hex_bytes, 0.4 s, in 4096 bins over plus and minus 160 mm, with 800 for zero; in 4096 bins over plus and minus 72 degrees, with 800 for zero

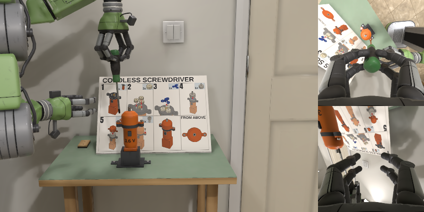R -242 214 1025, 57 6 82, -82 0 57, 47, tips 18 -32 147, 18 32 147, -18 32 147, -18 -32 147. L -139 77 1014, 1 100 0, -65 0 -76, 10, tips 19 15 131, 18 -10 132, -18 -12 132, -18 10 133. Base. Camera 418, 0 21 98, 100 1 0

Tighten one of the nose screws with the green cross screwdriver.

8008008008008008009FB80080080080080080080080080080080080080180C8F1800800800FFF800800800800800800800800800800800800800800800
